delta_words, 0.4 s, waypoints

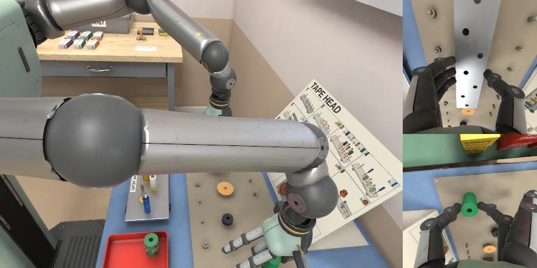R 195 534 238, 0 100 0, -99 0 -11, 29, tips 0 -25 145, 23 99 132, 0 22 147, -23 103 129. L 82 541 634, -1 100 -1, 99 1 12, 51, tips 0 35 145, 23 -33 147, 0 -33 147, -23 -34 147. Base. Camera 583, 4 63 78, 100 -7 0

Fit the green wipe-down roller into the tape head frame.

R left 3 up 27 away 2 close 18t500510497i500493506m500483494r500491508 L up 1 close 15t500487498i500507499m500507498r500507499 B500500500
